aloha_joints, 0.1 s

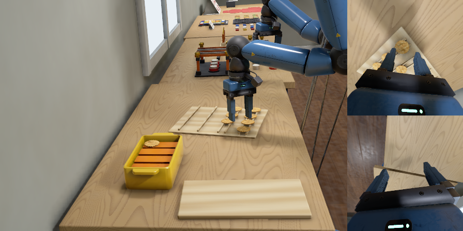R joints 27 -11 132 0 -114 19, 331 -345 160, 11 -6 -99, 72 70 4, 94. L joints -3 -25 125 0 -101 -43, 279 207 67, 0 0 -100, 72 70 0, 49. Torso joints 830. Base. Camera -137 1526 568, 42 -84 -33, -90 -42 -7
[-0.044, -0.434, 2.184, -0.003, -1.755, -0.757, 0.52, 0.473, -0.200, 2.308, -0.003, -1.986, 0.329, 1.00, 0.830, 0.000, 0.000, 0.000]

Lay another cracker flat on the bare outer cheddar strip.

[-0.083, -0.443, 2.190, 0.000, -1.753, -0.728, 0.52, 0.473, -0.199, 2.306, -0.003, -1.986, 0.329, 1.00, 0.830, 0.000, 0.000, 0.000]
